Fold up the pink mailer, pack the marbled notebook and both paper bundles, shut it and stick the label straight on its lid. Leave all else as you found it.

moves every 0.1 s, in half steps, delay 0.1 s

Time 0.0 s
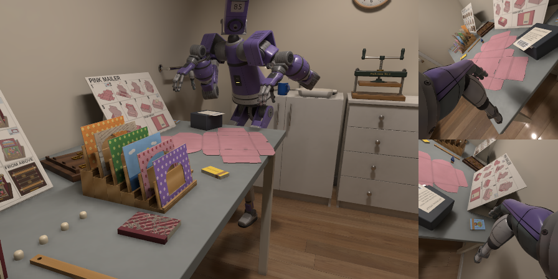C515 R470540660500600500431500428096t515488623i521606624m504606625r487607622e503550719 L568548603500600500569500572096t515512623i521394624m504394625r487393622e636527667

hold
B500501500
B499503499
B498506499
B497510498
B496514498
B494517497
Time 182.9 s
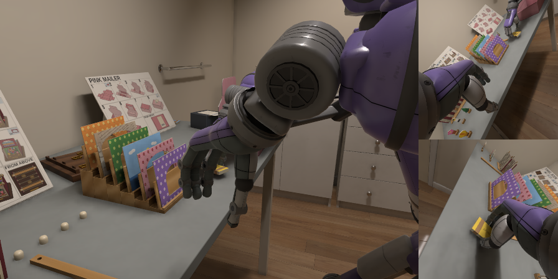C515 R505574462492599507434500425035t515521624i521572625m504571626r488565621e578513526 L503545345487599505552512416058t515489625i521417625m504417625r488416622e586502291

R500414500
R500414500
R500444500
R500482500
hold
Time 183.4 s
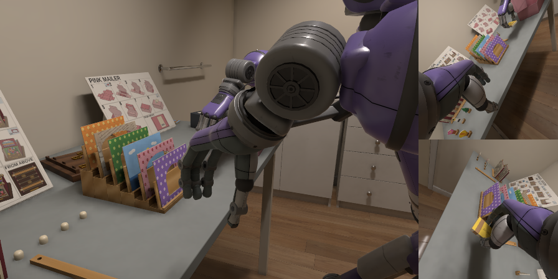C515 R505556463492599507433500425035t515521624i521572625m504571626r488565621e578505528 L503545345487599505552512416058t515489625i521417625m504417625r488416622e586502291

hold
R524498537500494500500e539490518
R551496575500488500500
R563494590500486500500
R564494592500484500500
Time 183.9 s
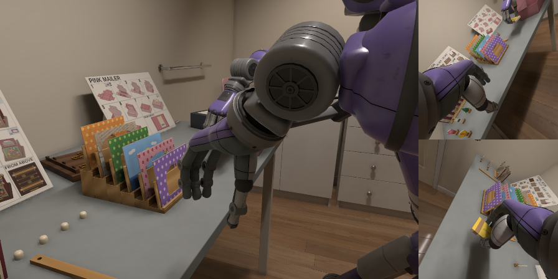C515 R512556473492599507438500422035t515521624i521572625m504571626r488565621e587503531 L503545345487599506552512416058t515489625i521417625m504417625r488416622e586502291

R560496593500484498500
R558498595500484498500
R550502597500486500500t499514497m501494498
R544504600500486500500
R540508604500486498500
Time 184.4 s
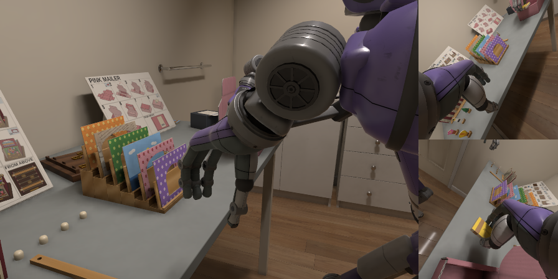C515 R527555498490599505449500414035t515521624i521571625m504570626r488565621e610503535 L503545345487599506552512416058t515489625i521417625m504417625r488416622e586503291

R536508602500486498500
R536508604502486498500e524494499
R534508602502486500500e514494499
R534508602500484500500e504498500
R532508594500486498500e494500500
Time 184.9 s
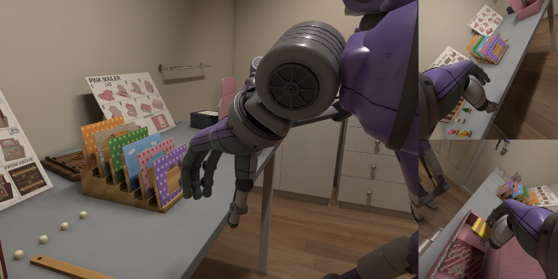C515 R537557525490599504461499408035t514521624i521571625m504570625r488565621e619502535 L503545345487599505552512416058t515489625i521417625m504417625r488416622e586502291

R520504559502492498500
hold
hold
hold
hold
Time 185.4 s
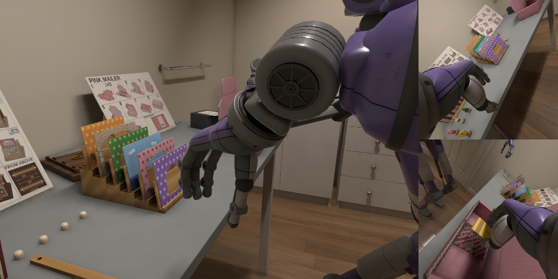C515 R540558535490599503466500406035t514521624i521571625m504570625r488565621e618502535 L503545345487599505552512416058t515489625i521417625m504417625r488416622e586503291

hold
R494534504t501515497i500492499
R488566507
R492572506
R496558502
R500544500
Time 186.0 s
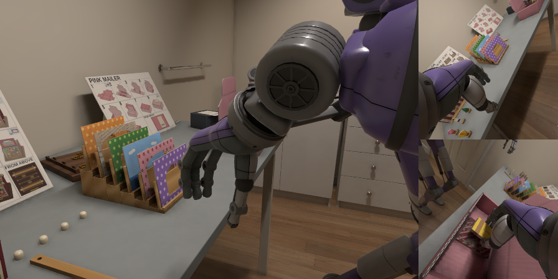C515 R539569537491600503466500406035t515521624i521571626m504570625r488565621e615505535 L503545345487599505552512416058t515489625i521417625m504417625r488416622e586503291

R500534500t501511498i500494498m500496498
R500518500t500504500i500498500m500498500r500499500
Rt500499500i500501500m500501500r500501500
Rt499499500i500502500m500502500r500502501
Rt499499500i500502500m500502500r500503501
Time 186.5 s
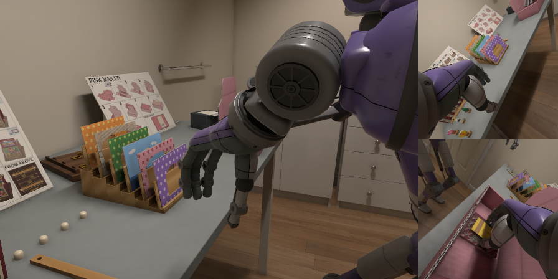C515 R539575536490599503466500406038t515519625i521572626m504571626r488565620e614507535 L503545345487599505552512416058t515489625i521417625m504417625r488416622e586503291

Rt500498500i500503500m500503500r500504501
Rt500495500i500506500m500507500r500510501
Ri500506500r500512501
R500504500t500498500i500506500r500511500
Ri500506500r500506500
hold
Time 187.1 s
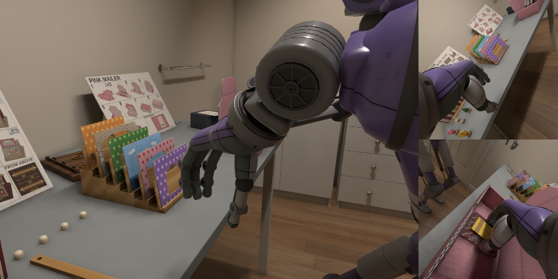C515 R539576537490599503466500406049t515514625i521576625m504579625r488577621e614507535 L503545345487599505552512416058t515489625i521417625m504417625r488416622e586503291

Ri500505500
hold
hold
hold
R500474498
R502442500i500503501m500501500
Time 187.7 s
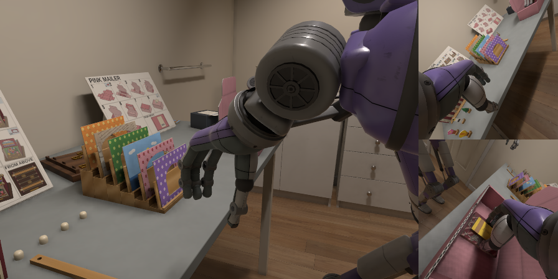C515 R539575537491600503466500406051t515514625i521581625m504579625r488580621e613507535 L503545345487599505552512416058t515489625i521417625m504417625r488416622e586503291

R510418503500506502500i500499501
R520412507498514502500t500498500i500499500m500502500r500502500
R529434514498524500500
R531460522496532500500t500497500i500502500m500503500r500503500
R530480526494536502500i500502500
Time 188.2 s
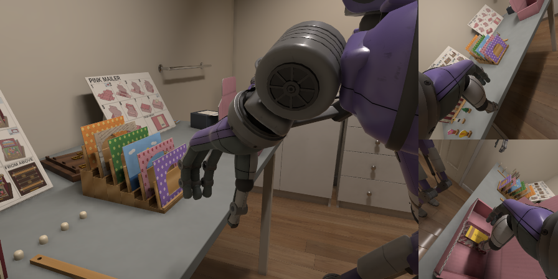C515 R544556539490599504454499411054t515513625i521581625m504581625r488581621e622502534 L503545345487599505552512416058t515489625i521417625m504417625r488416622e586503291

R528486528494536502500t500498500i500502500m500502500r500502500
R528490528496536502500t500498500i500502500m500502500r500502500
R528492528496536502500t500497500i500502500m500503500r500503500
R530492528496536502500i500502500r500503500
R530492528496538502500t500497500i500502500m500502500r500503500
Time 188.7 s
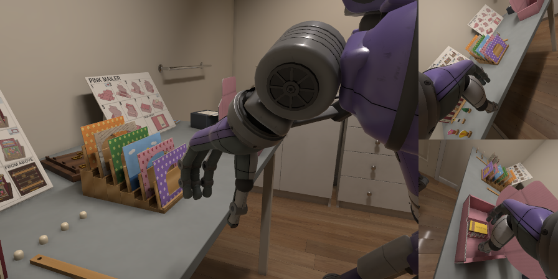C515 R551553546489599503427494432061t515509625i521585626m504585625r488585621e635499532 L503545345487599505552512416058t515489625i521417625m504417625r488416622e586503291

R528492528496538502500t500497500i500503500m500502500
R528492528496536502500t500497500i500503500m500503500r500502500e541496484
R530492528496536502500t501497500i500503500m500503500r500503500e541498482
R530492528496536502500t501497500i500503500m500503500r500503500
R528492526496536502500t500497500m500503500r500503500
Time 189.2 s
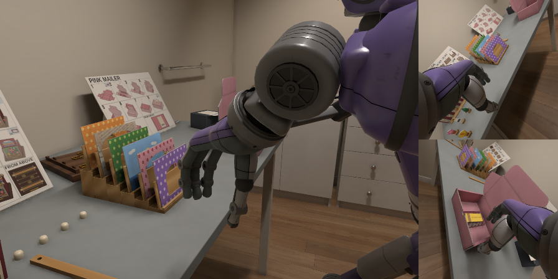C515 R559551554488599503408490461069t515505625i521589626m504589625r488589621e646496527 L503545345487599506552512416058t515489625i521417625m504417625r488416622e586503291

R528494526496536502500t500497500i500503500m500503500r500503500
R528492528496536502500
R530492528496536502500t500497500i500503500m500503500r500503500
R528492528496536502500
R528492528496536502500t500496500i500503500m500503500r500503500
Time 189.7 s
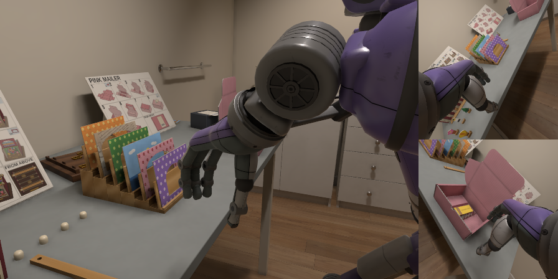C515 R567549561488599504401488495077t515501625i521593626m504593625r488594622e655494522 L503545345487599505552512416058t515489625i521417625m504417625r488416622e586503291

R528492526496536502500t500498500
R528492528496538502500t500497500i500503500m500503500r500503500
R530492528496538502500
R525492525498534502500
R515494515500520502500
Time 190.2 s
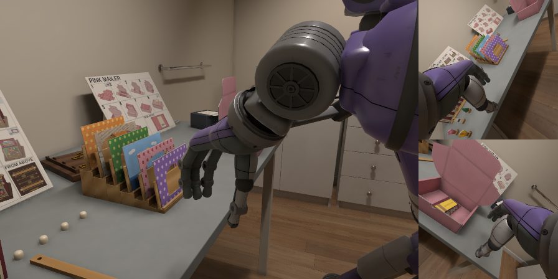C515 R574546569487599504405486529086t515496625i521597626m504597625r488597622e660489517 L503545345487599505552512416058t515489625i521417625m504417625r488416622e586503291

R506498506500508500500
hold
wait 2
B500499501
B499496503
B498494505
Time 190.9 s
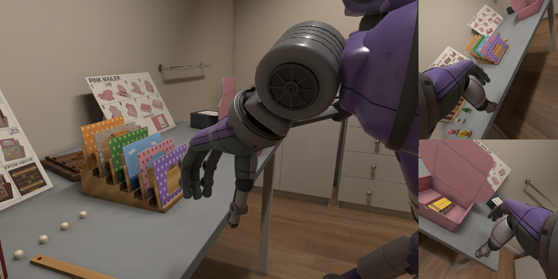C515 R576546570487599505407486535086t515496625i521597626m504597625r488597622e661487516 L503545345487599505552512416058t515489625i521417625m504417625r488416622e587503291

B498491507
B497489509
B497486511
B496483514
B496481516
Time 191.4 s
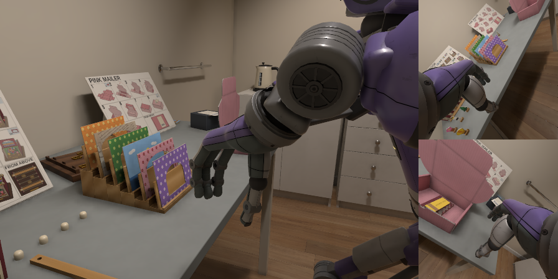C515 R574546573487599505406486532086t515496625i521597626m504597625r488598622e661487522 L508545346487599505555512417058t515489625i521417625m504417625r488416622e593503295

B495479517
B495477519
B495475520
B494473522
B493470524
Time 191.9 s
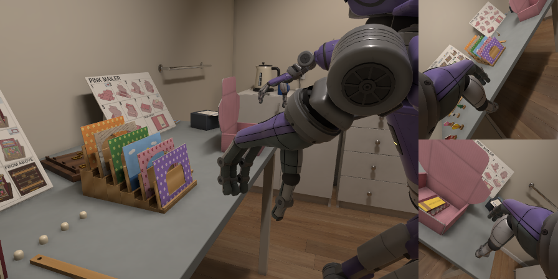C515 R569546581487599504404486526086t515496625i521597626m504597625r488598622e660487535 L518545349486599504560512421058t515489625i521417625m504417625r488416622e607503304

B493469526
B493467527
B493466528
B493465528
B492463530
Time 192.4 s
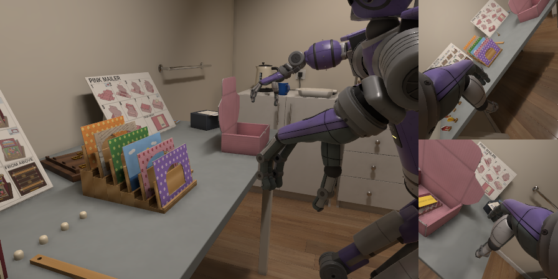C515 R562546590486599503402486517086t515496625i521597626m504597625r488598622e657487554 L534545356486599503568512427058t515489625i521417625m504417625r488416622e627503318

B492462531
R500502502 B492462531
B492460532
B492460533
B491459534
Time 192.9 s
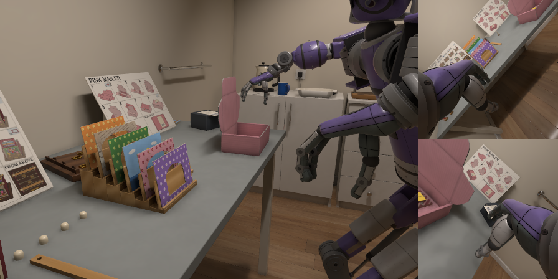C515 R552546601486599501401486505086t515496625i521597626m504597625r488598622e651487576 L551545365486599501575512435058t515489625i521417625m504417625r488416622e648503339

R500500502 B491459533
B491460532
B492460533
B492460533
B492459533
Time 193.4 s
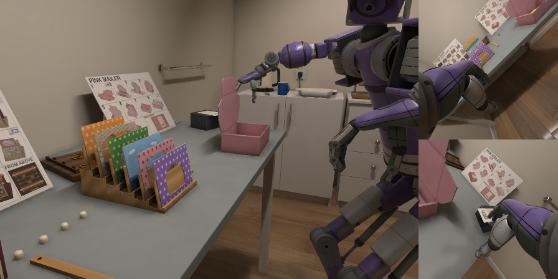C515 R541546612486599499401486493086t515496625i521597626m504597625r488598622e641487598 L569545377486599499583512445058t515489625i521417625m504417625r488416622e668503363

B491460533
B492461532
B492462531
B492464529
B492464529
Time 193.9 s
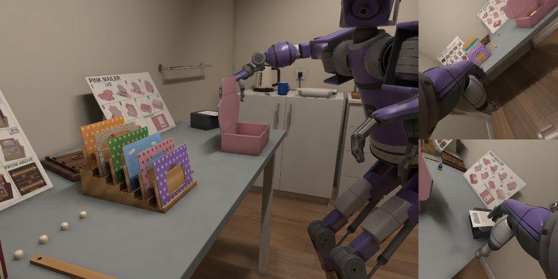C515 R528546620486599497403486481086t515496625i521597626m504597625r488598622e629487619 L585545390486599498589512456058t515489625i521417625m504417625r488416622e684503388

B493465528
B493468527
B493469526
B494471524
B494473521
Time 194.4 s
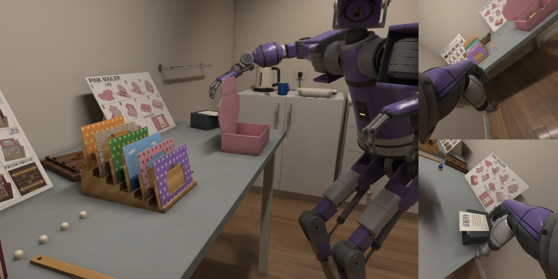C515 R516546626487599496405486471086t515496625i521597626m504597625r488598622e617487636 L597545403486599496593512465058t515489625i521417625m504417625r488416622e696503412

B494475520
B495477519
B496479517
B496482515
B496484513
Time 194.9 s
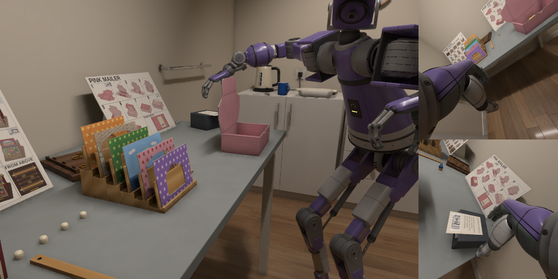C515 R508546630487599495408486464086t515496625i521597626m504597625r488598622e608487647 L604545414486599495595512472058t515489625i521417625m504417625r488416622e703503429

B497487511
B497489509
B498491507
B499493505
B499497503
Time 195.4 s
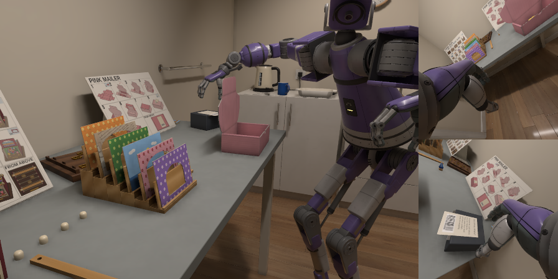C515 R503546631487599495409486460086t515496625i521597626m504597625r488598622e602487652 L608545419487599495596512476058t515489625i521417625m504417625r488416622e706503439

hold
hold
hold
hold
R456510507502516496500t500499500i500501500m500502500r500502500
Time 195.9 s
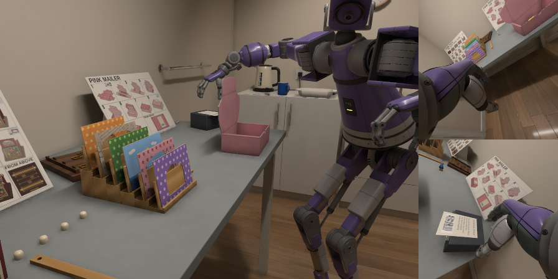C515 R502546631487599494409486460086t515496625i521597626m504597625r488598622e602487653 L609545420487599495597512477058t515489625i521417625m504417625r488416622e706503440

R415520513504530494500t500497500i500503500m500503500r500503500
R395526514504536492500t500498500
R395524516504538492500t500498500i500502500m500503500r500503500
R395524516506538492500i500501500m500502500r500502500
R395524516506538494500t500498500i500502500m500503500r500502500
